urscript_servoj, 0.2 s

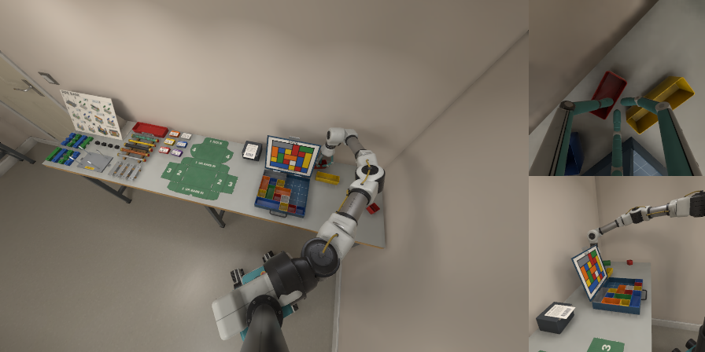R joints 82 70 -110 47 -73 68 -3, 500 -672 912, 0 0 -100, -92 39 0, 17, tips 0 -15 199, 13 8 199, -13 8 200. Torso joints 472. Base. Head -25 60. Camera 37 -42 1980, 45 -21 -87, -43 -90 -1
servoj([1.4373, 1.2187, -1.9140, 0.8187, -1.2707, 1.1917, -0.0449])
rq_move(230)
set_thumb([0.000, -0.015, 0.199])
set_index([0.013, 0.008, 0.199])
set_middle([-0.013, 0.008, 0.200])
set_torso([0.472])
set_base([0.000, 0.000, 0.0000])
set_head([-0.4414, 1.0528])

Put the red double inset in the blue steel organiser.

servoj([1.3966, 1.2004, -1.9138, 0.7985, -1.2551, 1.1613, -0.0591])
set_thumb([0.000, -0.016, 0.199])
set_index([0.012, 0.008, 0.199])
set_middle([-0.012, 0.008, 0.200])
set_base([0.000, 0.000, -0.0004])
